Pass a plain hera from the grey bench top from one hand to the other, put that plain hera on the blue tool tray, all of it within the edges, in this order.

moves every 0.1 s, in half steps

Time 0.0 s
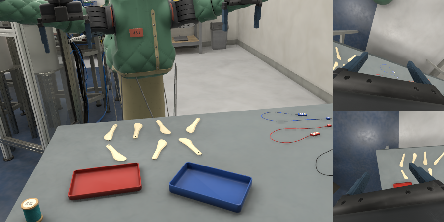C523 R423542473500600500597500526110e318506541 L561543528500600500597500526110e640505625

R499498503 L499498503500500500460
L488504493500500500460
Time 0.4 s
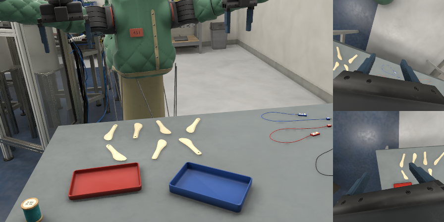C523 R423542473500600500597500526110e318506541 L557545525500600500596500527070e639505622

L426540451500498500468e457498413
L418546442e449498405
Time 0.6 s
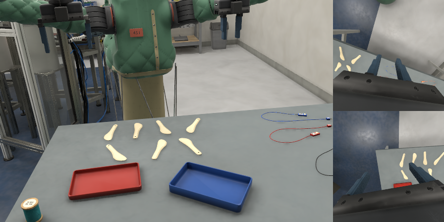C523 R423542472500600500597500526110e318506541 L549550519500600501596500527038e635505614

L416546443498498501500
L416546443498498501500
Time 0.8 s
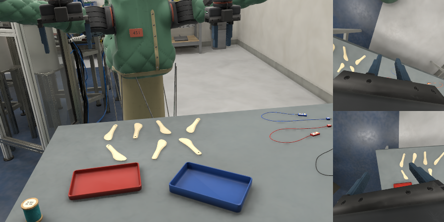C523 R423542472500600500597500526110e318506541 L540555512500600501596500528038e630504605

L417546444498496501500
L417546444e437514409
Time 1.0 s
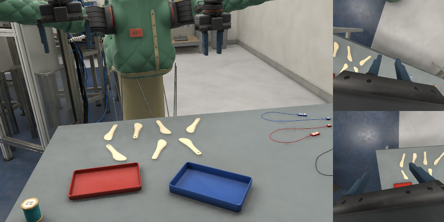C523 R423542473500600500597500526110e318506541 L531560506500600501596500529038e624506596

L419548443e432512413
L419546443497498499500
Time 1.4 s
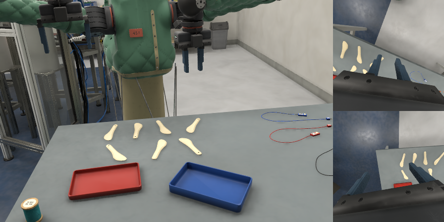C523 R423542473500600500597500526110e318506541 L514571494500600500595500530038e611508580

L418546442e421528421
L419546443498498501500e416526424
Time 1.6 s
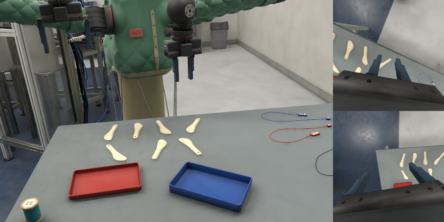C523 R423542472500600500597500526110e318506541 L508574489500600501595499532038e603510572

L416546443498498501500e412530426
L421548447e414538432
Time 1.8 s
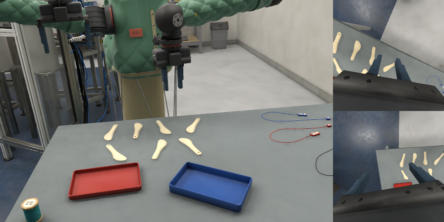C523 R423542473500600500597500526110e318506541 L496581481500600501595500532038e594512565

L424554447497498499500e415544437
L442560459497498499500e431546450
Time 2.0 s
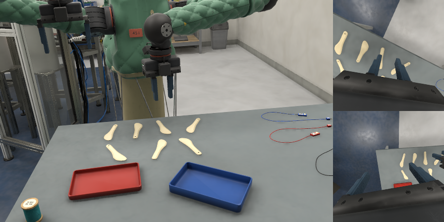C523 R423542473500600500597500526110e318506541 L488587476501600501594499533038e586515559

L463564474498498501500e448544462
L485552488e470540477
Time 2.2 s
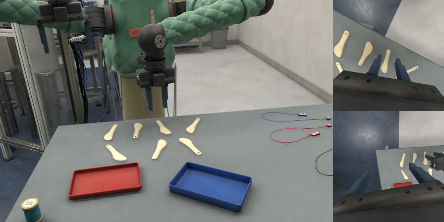C523 R423542472500600500597500526110e318505541 L486592474500600501594499533038e581519555

L496532498
L501510502
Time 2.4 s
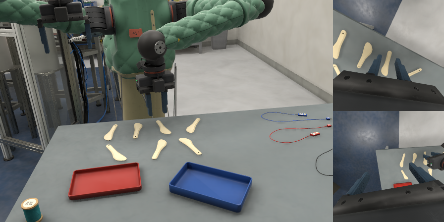C523 R423542473500600500597500526110e318506541 L485597473500600500594500534038e581521555

hold
L501498502
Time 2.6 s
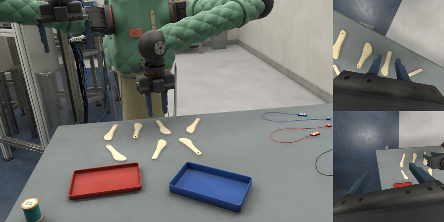C523 R423542473500600500597500526110e318506541 L485597473500600500594500534038e581522555

hold
hold
hold
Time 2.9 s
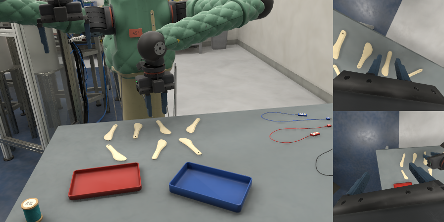C523 R423542473500600500597500526110e318506541 L485597473500600500594500534038e581522554

R502496503 L502496503
L503494505
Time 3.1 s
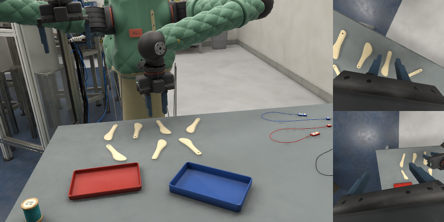C523 R423542473500600500597500526110e318506541 L485597473500600500594500534038e581522554

L503492505
L503494505
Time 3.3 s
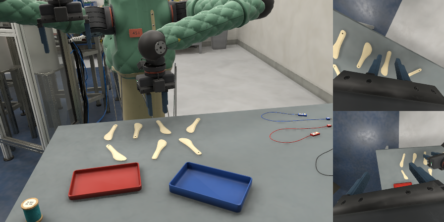C523 R423542473500600500597500526110e318506541 L485597473500600500594500534038e581521555

hold
hold
L501518502
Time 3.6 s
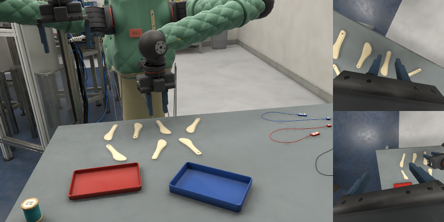C523 R423542473500600500597500526110e318506541 L485597473500600500594500534038e581521555

L501538502
L501542502
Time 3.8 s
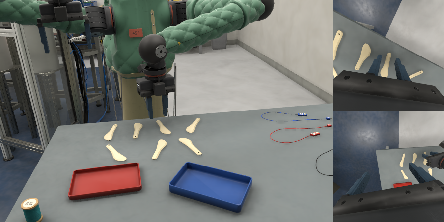C523 R423542473500600500597500526110e318506541 L485601473500600500594500534038e581524554

L501528502
L501516502
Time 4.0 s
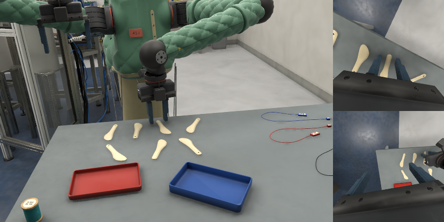C523 R423542472500600500597500526110e318506541 L485604473500600500594500534038e581526554

hold
hold
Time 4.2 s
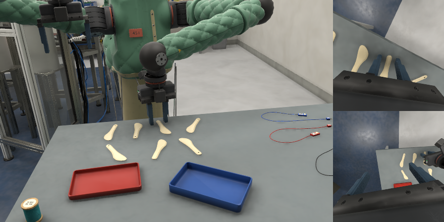C523 R423542473500600500597500526110e318506541 L485605473500600500594500534038e581527554

hold
R502498503500500500460 L501498502500500500462
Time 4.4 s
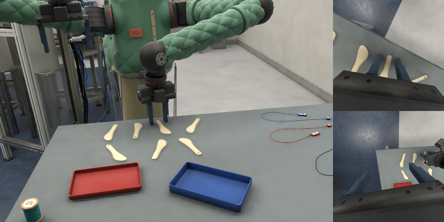C523 R423542473500600500597500526110e318506541 L485605473500600500594500534038e581527554

R502496503500500500460
R502496503500500500460
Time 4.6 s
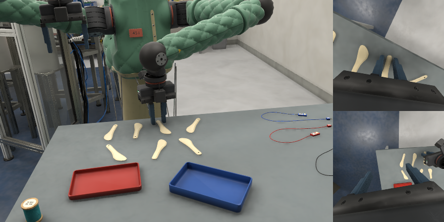C523 R423542473500600500597500526083e318506541 L485605473500600500594500533015e581527554

R501496502500500500465
hold
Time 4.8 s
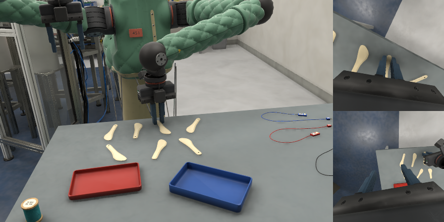C523 R423542473500600500597500526058e318506541 L485605473500600500594500533013e581527554

R502496503
R506498501 L502494503
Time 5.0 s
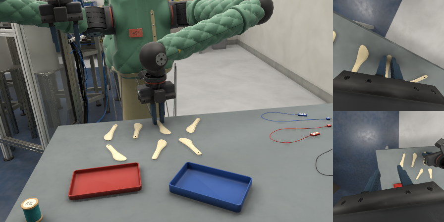C523 R423542473500600500597500526048e318506541 L485605473500600500594500533013e581527554

R522506490506506501500 L502474503e491490497
R544516476512514504500 L503450501500504500500
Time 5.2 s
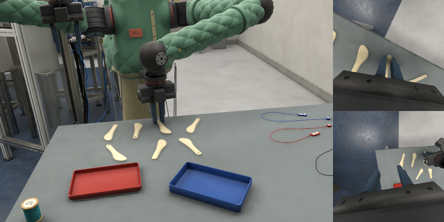C523 R424543472500600502597499524048e320505539 L486604473500600500594500534013e581525554

R567524463521520506500 L511438491500516500500
R582532453525524505500 L518440483500528500500
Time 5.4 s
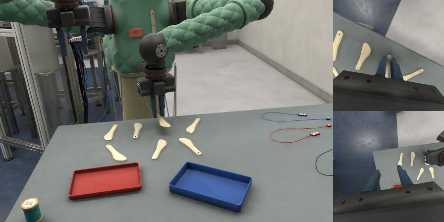C523 R431545468499600509598500518048e328505534 L486597472500600500596500529013e581522555

R588536449527526504500e618508429 L522452478500536500500
R588538449527526501500e620516432 L522466478500538500500
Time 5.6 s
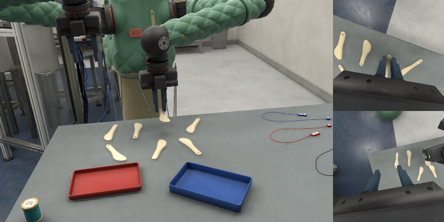C523 R440550462498598519600500508048e339505527 L488592470500600500599500517013e581521555

R587536450526526499500e621526436 L522476478500538500500
R586534448526526499500e624534441 L520480480498538501500
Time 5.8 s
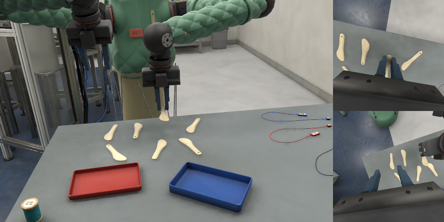C523 R449554456500596529600500499048e350507521 L490590467500600501600500503013e581520555

R588536449526526499500 L520484480497538499500
R590536447527526497500 L522486478499538498500
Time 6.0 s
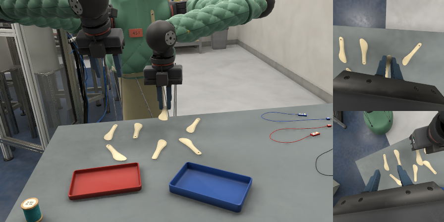C523 R455557452503593536600500492048e362510516 L492589465500600500600500492013e582521555

R590538447526528495500 L522486478500538500500e482512488
R590538447526528492500 L522486478500538500500e483510489
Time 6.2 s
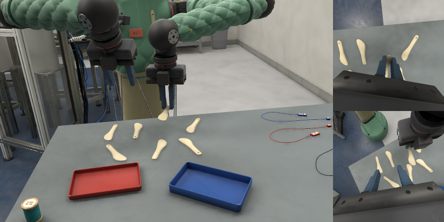C523 R467562444509588547598500480048e374515512 L495588462500600500597500475013e581521555

R589540453526526492500 L518486481500534500500
R586544460523524492500 L517486482500530500500
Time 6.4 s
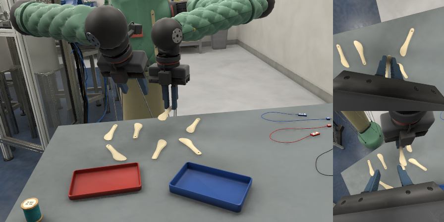C523 R476566439517583554596500470048e387520509 L497587460500600500593500463013e581521555

R572548481517520493500 L512488489500522500500
R549548506511512495500 L508492494497512499500
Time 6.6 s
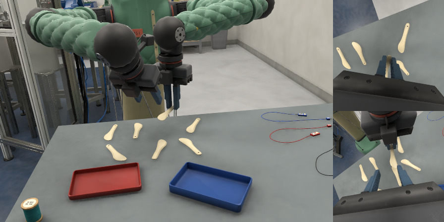C523 R485572436523578558593500463048e396526507 L498586458500600501589500455013e580521554

R524534518503506498500 L503494501497506499500
R511516517 L503494501500506500500
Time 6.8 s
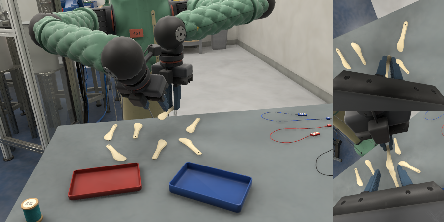C523 R488576437525576560592501461048e397529507 L498586457500600500588500453013e581521555

R503502508 L503494501
L502496499500504500500
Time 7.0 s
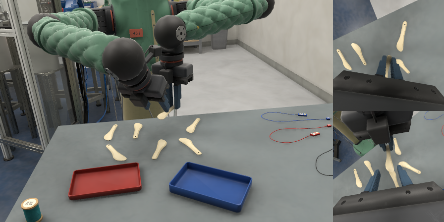C523 R488577438525577559592500461048e396530507 L499585457500600500587500451013e581521555

L503498501
hold
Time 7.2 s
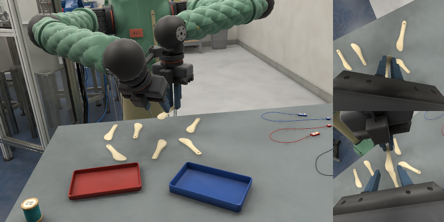C523 R488577438525577559592500461048e396530507 L499585457500600500587500450013e581521554

hold
R501496504
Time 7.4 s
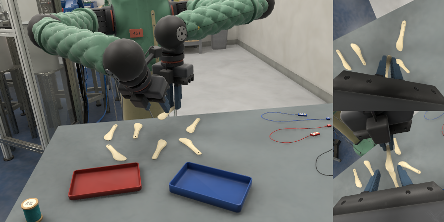C523 R488577438525577559592500461048e396530507 L499585457500600500587500450013e581521555

hold
L501496502
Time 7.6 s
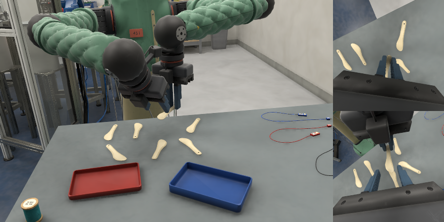C523 R488577438525577559592500461048e396530507 L499585457500600500587500450013e581521554

R505506511
R511522524500498500500e523518499
